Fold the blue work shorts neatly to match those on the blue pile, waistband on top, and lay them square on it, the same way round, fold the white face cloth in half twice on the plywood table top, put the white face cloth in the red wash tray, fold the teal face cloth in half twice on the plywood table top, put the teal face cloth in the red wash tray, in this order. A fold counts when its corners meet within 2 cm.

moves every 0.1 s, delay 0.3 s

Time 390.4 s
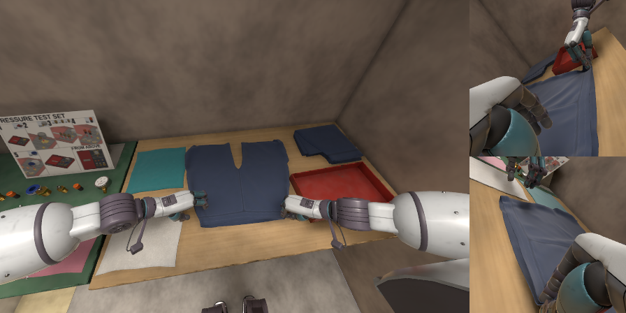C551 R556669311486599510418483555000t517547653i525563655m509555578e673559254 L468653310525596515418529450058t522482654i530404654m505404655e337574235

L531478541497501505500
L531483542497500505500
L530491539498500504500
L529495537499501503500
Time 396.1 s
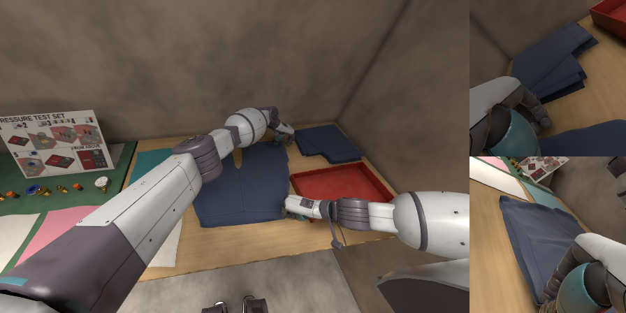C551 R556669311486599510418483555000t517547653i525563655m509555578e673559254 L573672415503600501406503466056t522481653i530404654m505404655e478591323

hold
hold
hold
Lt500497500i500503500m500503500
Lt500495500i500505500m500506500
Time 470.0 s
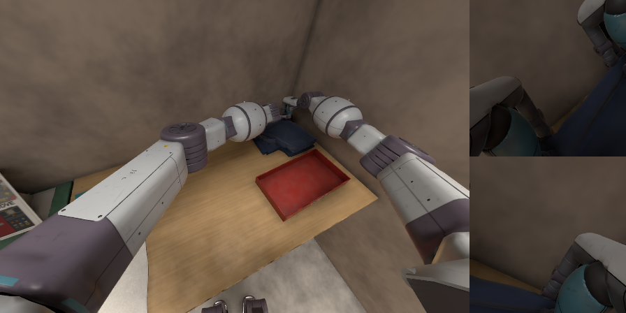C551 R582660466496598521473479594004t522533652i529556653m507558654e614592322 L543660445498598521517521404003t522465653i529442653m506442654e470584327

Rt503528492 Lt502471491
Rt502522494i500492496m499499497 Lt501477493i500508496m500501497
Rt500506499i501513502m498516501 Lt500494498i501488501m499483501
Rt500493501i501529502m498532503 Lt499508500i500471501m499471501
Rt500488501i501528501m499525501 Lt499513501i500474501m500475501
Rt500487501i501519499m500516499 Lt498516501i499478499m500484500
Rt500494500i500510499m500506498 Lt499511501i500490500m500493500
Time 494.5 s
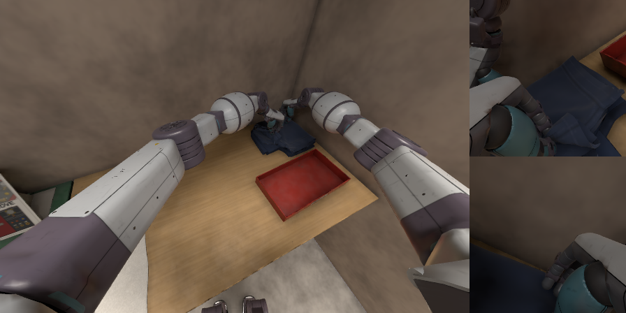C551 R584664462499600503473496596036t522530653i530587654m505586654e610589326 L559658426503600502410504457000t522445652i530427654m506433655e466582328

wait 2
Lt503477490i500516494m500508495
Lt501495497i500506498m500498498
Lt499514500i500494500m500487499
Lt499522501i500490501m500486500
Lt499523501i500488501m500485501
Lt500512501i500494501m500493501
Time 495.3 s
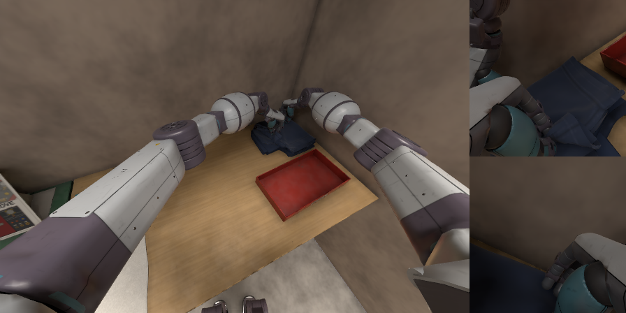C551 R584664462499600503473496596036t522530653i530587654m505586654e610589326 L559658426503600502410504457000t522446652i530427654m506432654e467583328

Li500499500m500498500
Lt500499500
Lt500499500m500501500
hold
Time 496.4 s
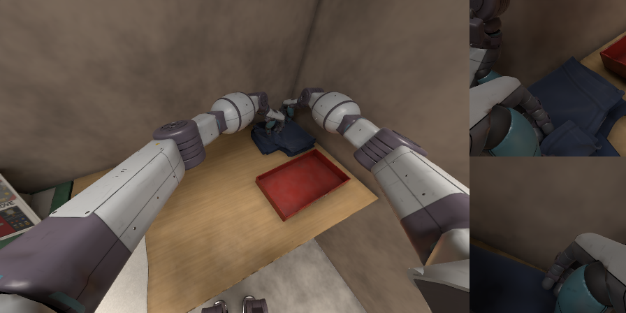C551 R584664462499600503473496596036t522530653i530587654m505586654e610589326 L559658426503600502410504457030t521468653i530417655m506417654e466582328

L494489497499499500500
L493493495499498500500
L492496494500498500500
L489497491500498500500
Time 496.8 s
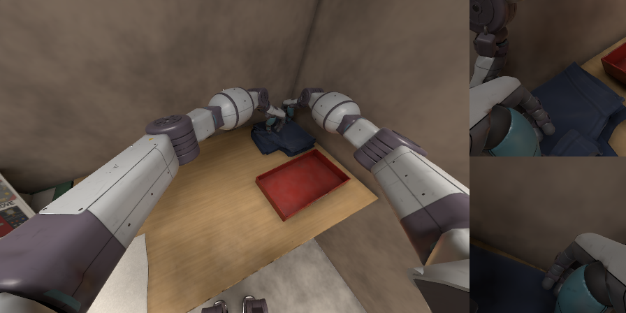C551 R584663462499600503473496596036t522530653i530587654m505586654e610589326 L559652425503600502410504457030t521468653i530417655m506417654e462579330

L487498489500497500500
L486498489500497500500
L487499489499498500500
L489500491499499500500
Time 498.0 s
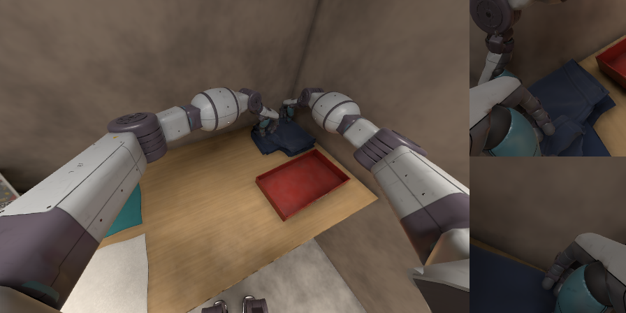C551 R584664462499600503473496596036t522530653i530587654m505586654e610589326 L548650417503600502413503451030t521468653i530417655m506417654e440578330

L487511500498502504500e499499501
L490512501498502503500e503499501
L494512501498501502500
L497512502499501502500
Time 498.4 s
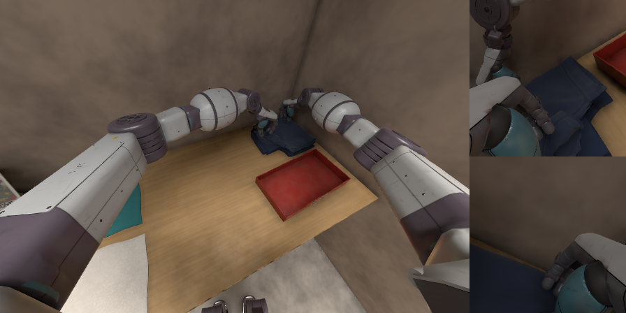C551 R584664462499600503473496596036t522530653i530587654m505586654e610589326 L546651417501600500412501452035t521470653i530414655m506414654e440578330

L498516502
L498516502
L499510502
L500503501
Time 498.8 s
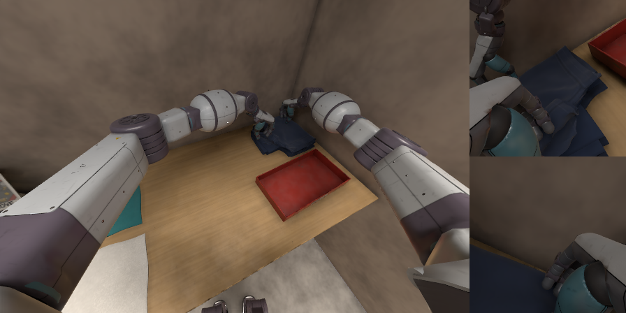C551 R584664462499600503473496596036t522530653i530587654m505586654e610589326 L543656417497600498411496454036t521470653i530414655m506414654e442579330

hold
hold
L500501500
L500503501
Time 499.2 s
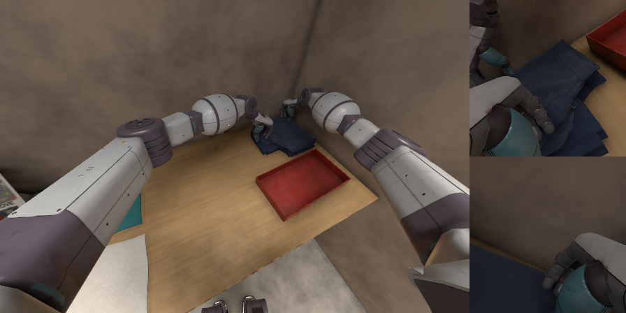C551 R584664462499600503473496596036t522530653i530587654m505586654e610589325 L542661418497600498411496454036t521470653i530414655m506414654e443581329

L500505501
L501506500
L501506500
L501507500
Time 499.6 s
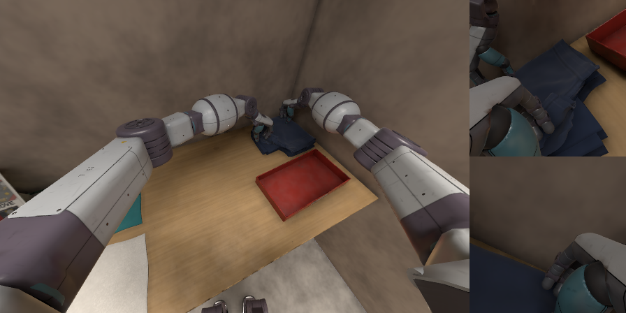C551 R584664462499600503473496596036t522530653i530587654m505586654e610589326 L542661418497600498411496454036t521470653i530414655m506414654e443582329

L500500500m500498501
hold
hold
hold
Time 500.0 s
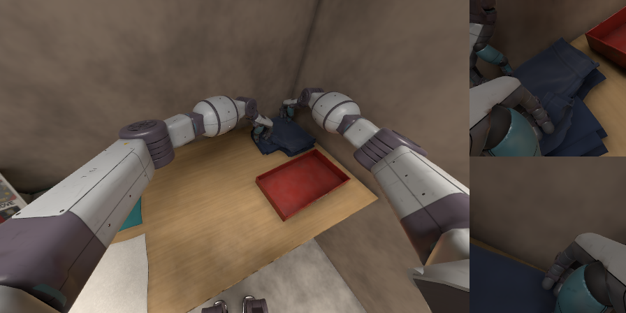C551 R584664462499600503473496596036t522530653i530587654m505586654e610589326 L542663418497600498411496454035t521470653i530414655m506415654e445583329

Lm500498501
hold
hold
L500501500
hold
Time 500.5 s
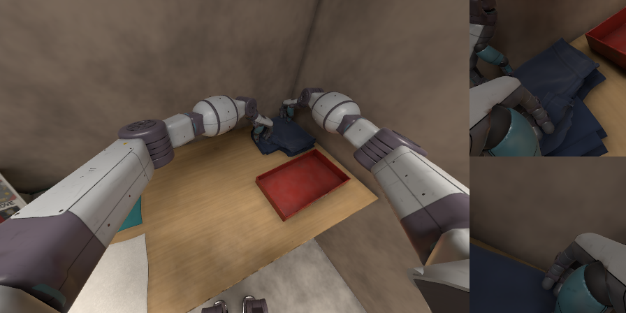C551 R584664462499600503473496596036t522530653i530587654m505586654e610589326 L542662418497600498411496454036t521470653i530414655m506414655e444583329

L500502500
hold
Lm500498500
L501501500500500500500
hold
L500502500
hold
Li499500500
L500500500t500499500i500501500m500499501
L500500500500500500500t500496500i500505500m500503500
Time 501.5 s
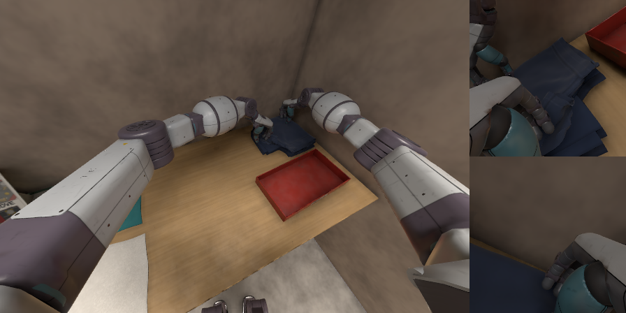C551 R584664462499600503473496596036t522530653i530587654m505586654e610589326 L542663418497600498411496454036t521470653i530414655m506414654e444583329

L500500500500500499500t500495500m500504500
L499499500501500499500i500504500m500505500
L499498500501500498500m500501500
L498497500501500498500t501490498i500507498m500503499
L498497499501500498500t500499500i500501500m500501500
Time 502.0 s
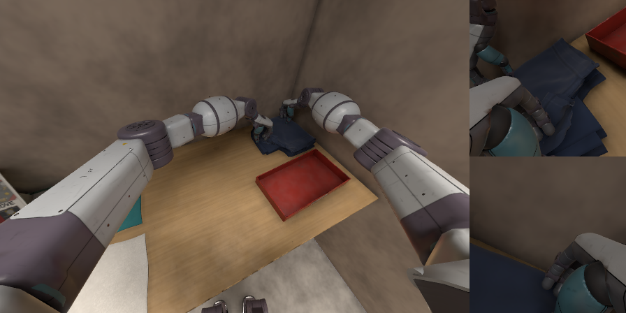C551 R584664462499600503473496596036t522530653i530587654m505586654e610589326 L542663417498600498411497454030t521467653i530418655m506416654e443583328

L498497500502500498500t500497499i500503499
L499498500502500497500t499504501i500497501
L499500499501500497500
L499500499501500497500
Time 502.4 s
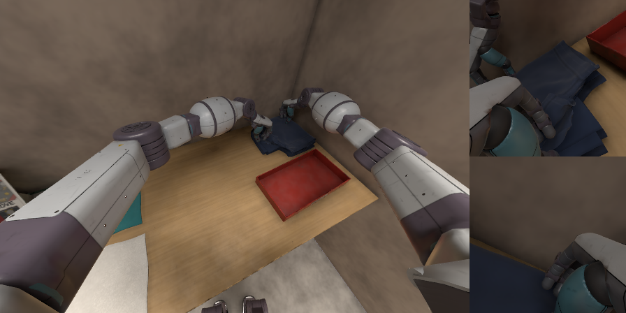C551 R584664462499600503473496596036t522530653i530587654m505586654e610589326 L542661417500600500411500454019t522461652i530423654m506420654e440584328

L498501500501500498500
L498502500501500498500
L500503499501500497500
L500503499501500497500
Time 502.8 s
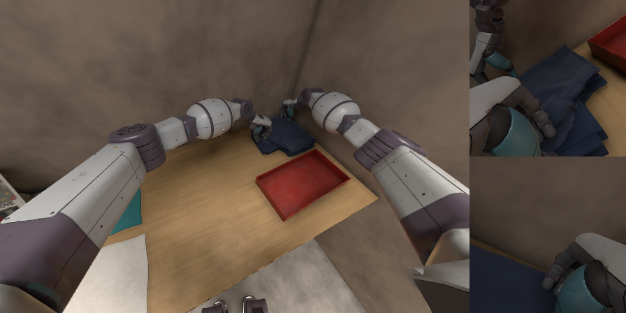C551 R584664462499600503473496596036t522530653i530587654m505586654e610589326 L541661417504600502411505454024t521464653i530420655m506419654e437585327

L499503499501500498500
L499503500502500498500
L499503500501500498500
L499503500
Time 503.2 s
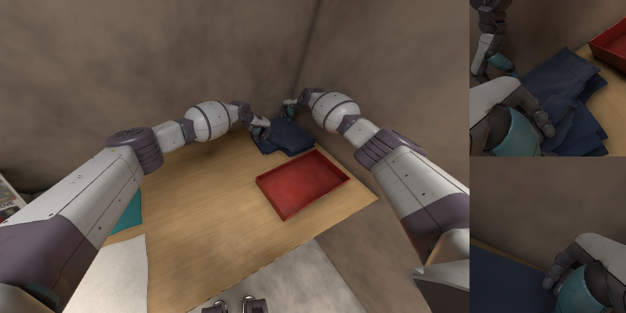C551 R584664462499600503473496596036t522530653i530587654m505586654e610589326 L541662417508600504412509454024t521464653i530420655m506419654e435587326

L500502500500500499500
hold
hold
hold
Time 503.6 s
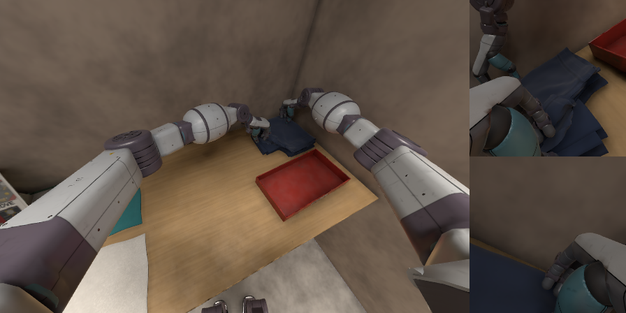C551 R584664462499600503473496596036t522530653i530587654m505586654e610589326 L541663417510599505412511454024t521464653i530420655m506419654e434589325

hold
L500502500
hold
L500503500
hold
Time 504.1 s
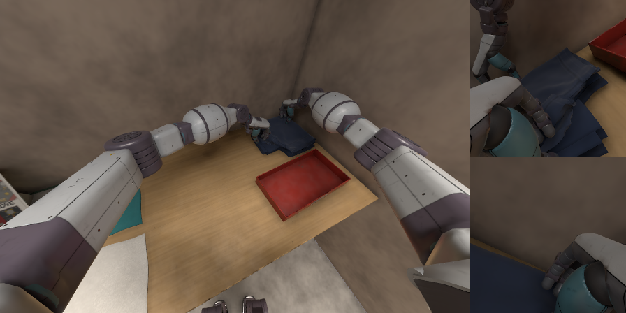C551 R584664462499600503473496596036t522530653i530587654m505586654e610589326 L541663417511599505412512454024t521464653i530420655m506419654e434589325

L500503500
L501503501
hold
L500502500m500500501
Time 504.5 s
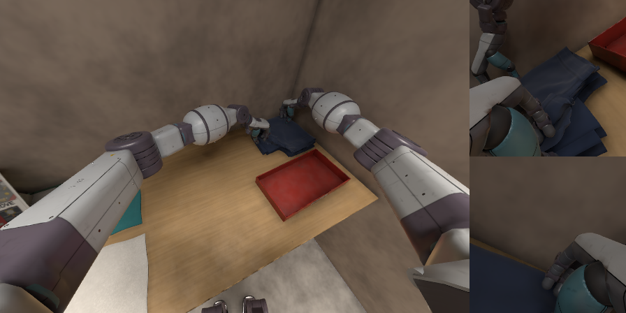C551 R584664462499600503473496596036t522530653i530587654m505586654e610589326 L541664417511599505412512454024t521464653i530420655m506419654e434590325

hold
hold
Lt500499500i500501500m500500501
Lt500495500i500504500m500504500
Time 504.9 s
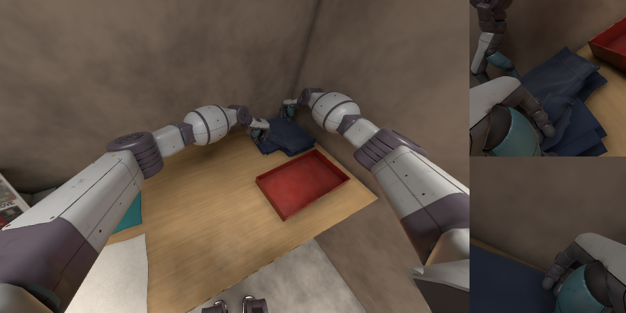C551 R584664462499600503473496596036t522530653i530587654m505586654e610589326 L541665417511599505412512454023t521464653i530420655m506420654e434590325

Li500505500m500505500
Lt500495500i500505500m500505500
Lt500496500i500505500m500505500
Lt500496500i500505500m500504500
Lt500496500i500506500m500505500
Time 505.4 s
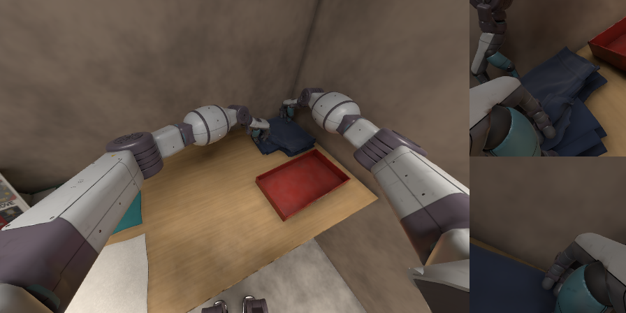C551 R584664462499600503473496596036t522530653i530587654m505586654e610589326 L541664417511599506412512454017t521461653i530423655m506423654e434590325

Lt500496500i500507499m500505500
Lt500498500i500507499m500505500
Lt500501500i500507500m500505500
Li500506500m500506500
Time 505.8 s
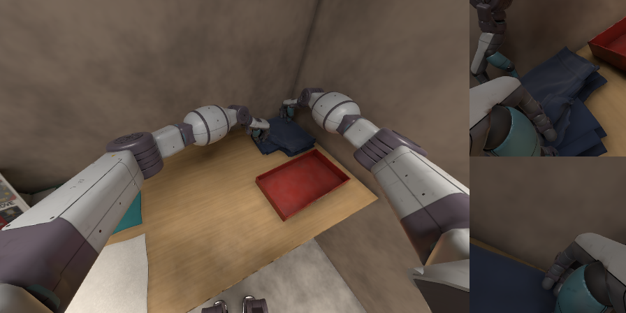C551 R584664462499600503473496596036t522530653i530587654m505586654e610589326 L541664417511599506412512454008t521456653i530428655m506428654e434590325

L499503500i500507499m500506500
Lm500506500
Lt500493498i500507497m500502498
Lt501483495i499512496m500505497
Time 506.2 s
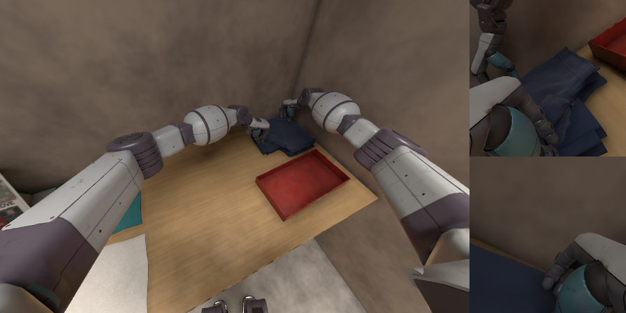C551 R584664462499600503473496596036t522530653i530587654m505586654e610589326 L541664417511599506412512454002t521456653i530434656m506434655e434590325

Lt503475491i499517493m501506496
Lt502481494i499513495m501504498
Lt501488496i499509496m500501500
Lt501493498i498505498m500499501
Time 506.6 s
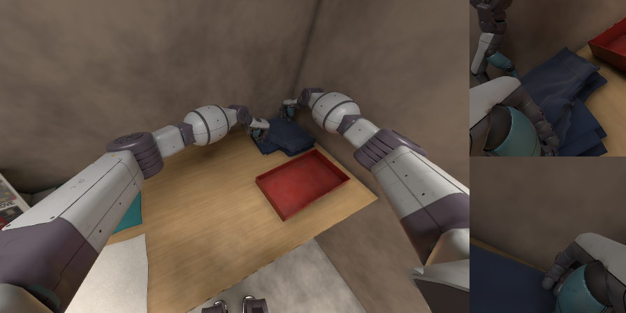C551 R584664462499600503473496596036t522530653i530587654m505586654e610589326 L541665417511599505412512454000t521454653i530440654m506438653e434590325

Lt501496499i499503499m499498501
Lt501495499
Lm500498501
hold
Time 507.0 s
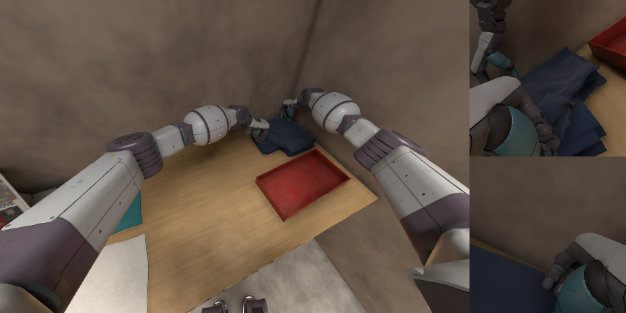C551 R584664462499600503473496596036t522530653i530587654m505586654e610589326 L541665417511599505412512454000t521453653i530441654m506441652e434590325

hold
L500499500i500502499m500498501
L501497500500500501500t501501499i500493501m499491501
L501496500500500502500t501511500i500483502m500482501
L501496500t501515500i501475502m500479501
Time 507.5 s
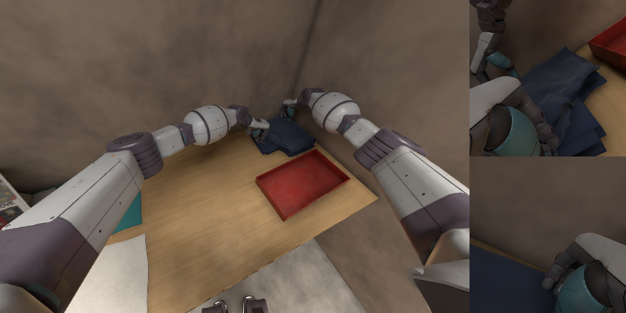C551 R584664462499600503473496596036t522530653i530587654m505586654e610589326 L541665417511599505412512454000t520454653i530440654m506440653e434590325

L500498499499500501500t501512501i500481500
L500499499t500506500i500489499m500491500
L501500500500500501500m500497500
L501501501500500501500i500499499
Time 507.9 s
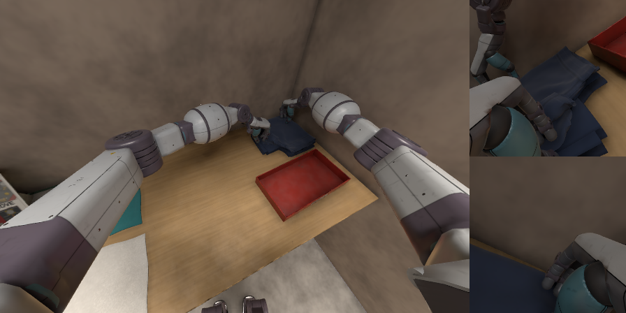C551 R584663462499600503473496596036t522530653i530587654m505586654e610589326 L541663417509599505412510454023t521465653i530422656m506420654e434589325

hold
L500500500
hold
hold
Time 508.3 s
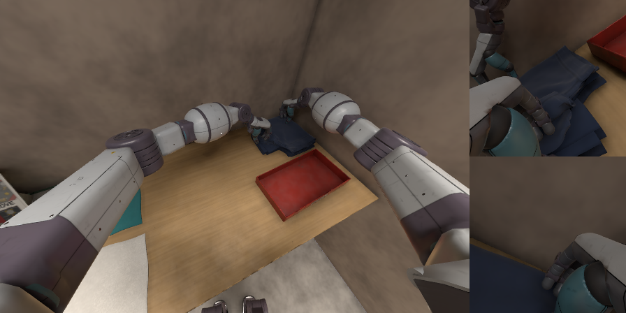C551 R584664462499600503473496596036t522530653i530587654m505586654e610589326 L541663416508600505412509454032t521468653i530416655m506415654e435588326

L500502500
L500503500m500501500
L500503500
L500503500499500500500
hold
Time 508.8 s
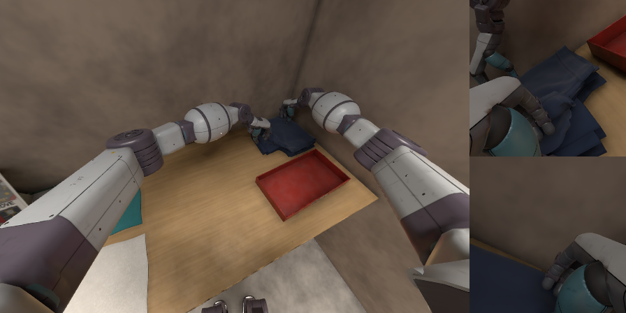C551 R584664462499600503473496596036t522530653i530587654m505586654e610589326 L541663416508600505412509454032t521468653i530416654m506415654e435588326

L500501500m500499501
hold
hold
hold
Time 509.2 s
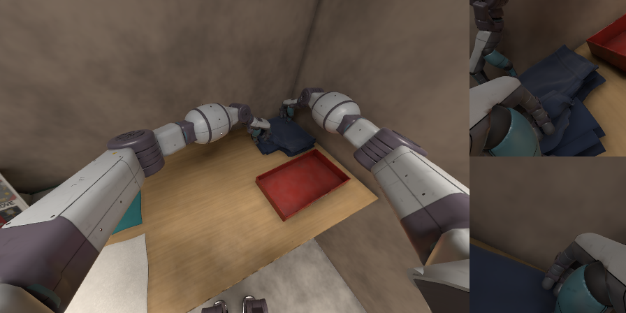C551 R584664462499600503473496596036t522530653i530587654m505586654e610589326 L541664416508600504412509454031t521468653i530416654m506416655e435589325

L500502500
hold
L500503500
Lm500500499
L501502500
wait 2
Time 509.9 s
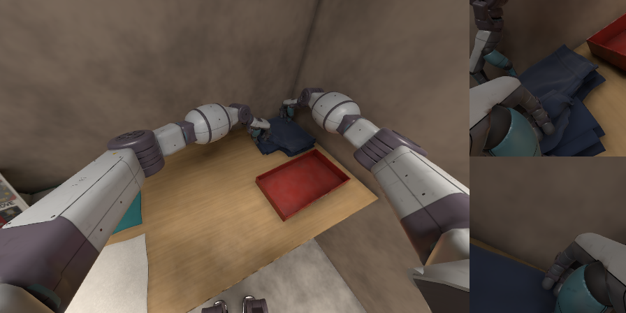C551 R584664462499600503473496596036t522530653i530587654m505586654e610589326 L541664416508600504412509454032t521468653i530416654m506416655e435589325

L500501500
Lt500499500i500501500
L501501501t500495500i500504500m500504500
L503501501
L503501501t500496500i500504500
L503501502t500496500i500505500m500504500
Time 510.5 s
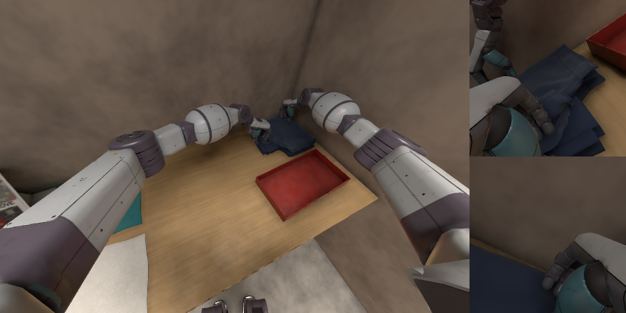C551 R584664462499600503473496596036t522530653i530587654m505586654e610589326 L541665416508600504412509454031t521468653i530417654m506416654e436589325

L503501502
L503501502t500497500i500504500m500503501
L503501502t500501500i500505500m500503501
L504501502m500504501
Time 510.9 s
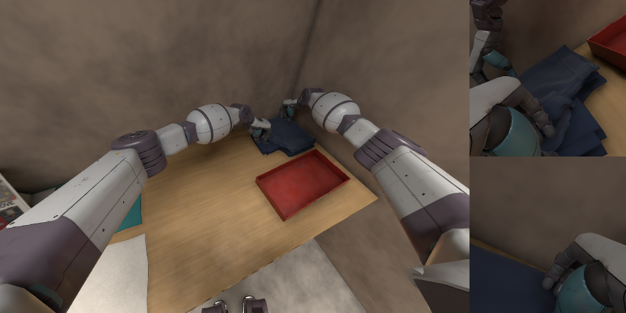C551 R584664462499600503473496596036t522530653i530587654m505586654e610589326 L543665417508600504412509454019t521462653i530422654m506422654e437589326

L504501502i500505500m500504500
L503501502i500505500m500505500
L504501502i500505500m500505500
L504502502i500505500m500504500
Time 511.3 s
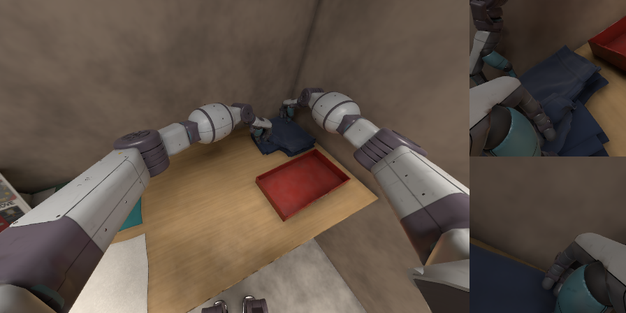C551 R584664462499600503473496596036t522530653i530587654m505586654e610589326 L544664418508600504412509454017t521465654i530428654m506427654e439589326

L504502502i500505500m500505500
L504502502i500505500m500505500
Li500505499
Lt500493499
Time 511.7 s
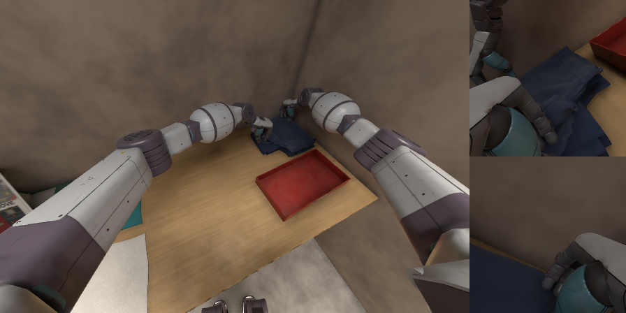C551 R584663462499600503473496596036t522530653i530587654m505586654e610589326 L545664418508600504412508454014t521468654i530433655m506433654e441589326

Lt501486497i500504498m500501499
Li500503499
L501502501
L501502501m500501500
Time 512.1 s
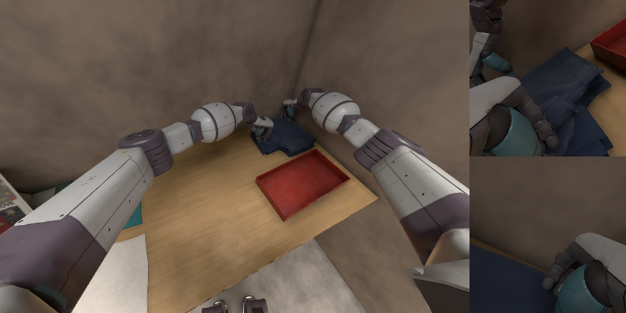C551 R584664462499600503473496596036t522530653i530587654m505586654e610589326 L546664419507600504412508454011t521469654i530439654m506436654e442589326

Lt500495499i500501499
R500500500 Lt500495499i500502499m500501500
Lt501494499i500503499m500501499
Lt501494499m500502499
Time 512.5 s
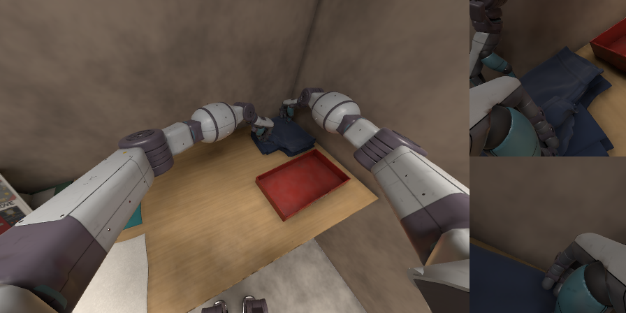C551 R584664462499600503473496596036t522530653i530587654m505586654e610589325 L546664419508600504412508454000t522458652i530441653m506438653e442589326

Lt501494499i499505499
Lt501493498i499505498m500502500
Lt501491498i499507498m500502500
Lt501490497i500508497m500502500
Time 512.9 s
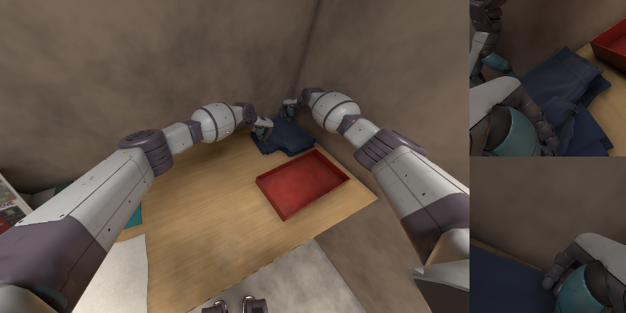C551 R584663462499600503473496596036t522530653i530587654m505586654e610589326 L546664419508600504412509454000t522455652i530441653m506439653e442589326

Lt502489497m500502500
Lt502488496i499509496m500503499
R500497500t500499500 L500499500t502491497i499504498m500499500
R500491500m500501500 L500494500t501502500i500490502m500491501
R500484499 L499489499t501512501i501481502m499478502
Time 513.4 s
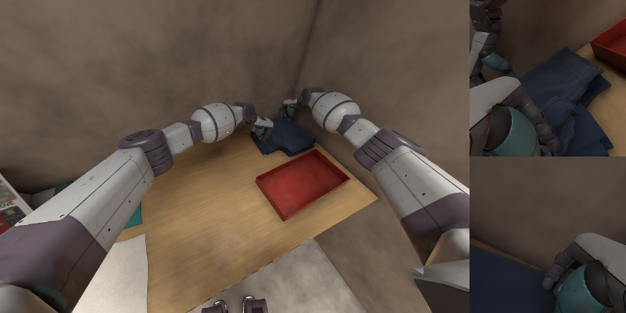C551 R584663462499600503473496596036t522530653i530587654m505586654e610589326 L546664419508600504412509454000t521454652i530442653m506442653e442589326

R499479497 L499485498t501514502i501478501m500483501
R498480494500499499500 L496485496501500498500i500484500m500485501
R495483491501497500500 L493485495502501497500m500492500
R489488486501496500500t500499501 L486488493502501496500m500495500
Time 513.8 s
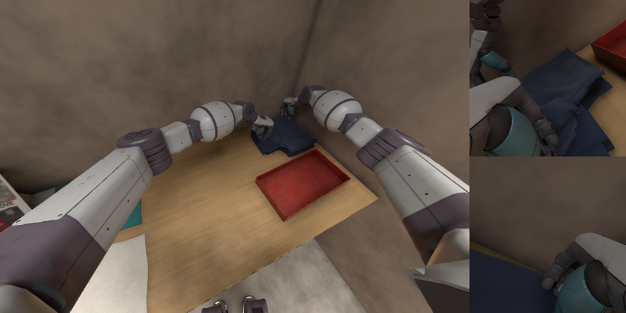C551 R584660461499600503473496596037t522529653i530587654m505587654e611588325 L546662418508600504412508454003t521456652i530433655m506433654e441588326

R485489482500496501500 L481488491502501495500
R479490478500495501500 L476490488502501495500e462503491
R477491475501495501500 L474492487502502495500e461503489
R477495474501495501500 L474494486502502495500e464506486
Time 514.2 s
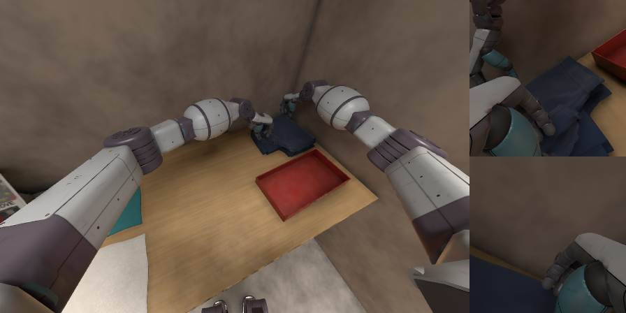C551 R582652458499600505470495595038t522529653i530587654m505587654e618586322 L543656416511599506412513455029t521467653i530417655m505417654e432587326

R478497475500495501500 L475496487502501495500e467509484
R479498476500495501500 L478498488502501495500e471509484
R479502477500496501500 L480501489501501495500e475510485
R481502479500496501500 L481502489501501495500e477510485
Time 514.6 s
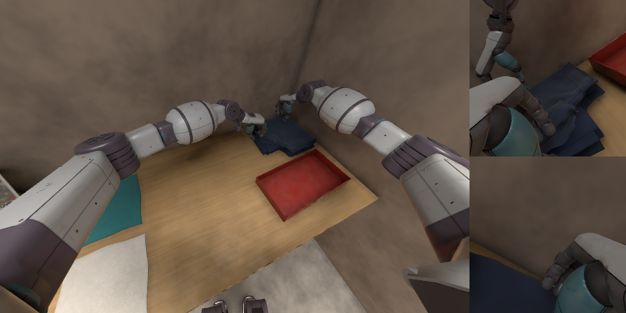C551 R573648448498600507463493593039t522528654i530587654m505587654e626587316 L533652411518598510412521457029t521467654i530417655m506417654e416589321

R481502479500496501500 L482501489502501495500e478509485
R481504479500496501500 L482501489502501495500
R481505479500496501500 L482502488501501495500
R481506479500496501500e506502493 L483500489502501495500
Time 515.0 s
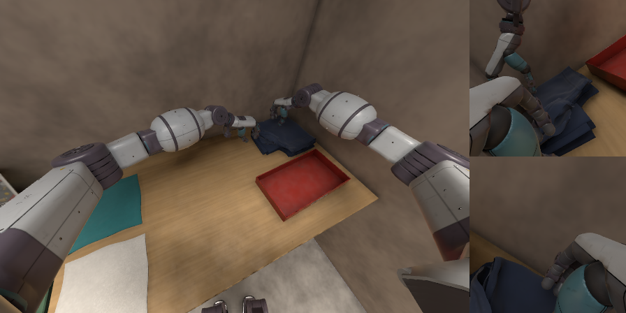C551 R564648438497600507458492590039t522528654i530587654m505587654e630588311 L524651406525596512413528459029t521467654i530417655m506417654e405592314

R480507478501497500500e506502493 L483500490502501496500
R481508480501497500500 L485501490502501496500
R483510481500497501500 L487502491501501496500
R487509485500497501500 L489502493501501497500
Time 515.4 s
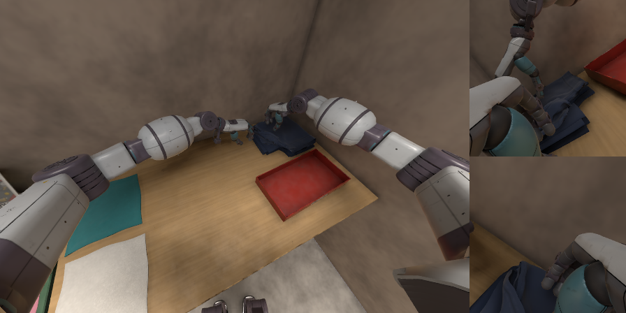C551 R555650429496600508453491588039t522528654i530587654m505587654e633590308 L517651401532593515415536461029t521467654i530417655m506417654e396597307

R490507489 L492500495501501498500
R494504494500499500500 L496500496
L499501498500500499500
hold
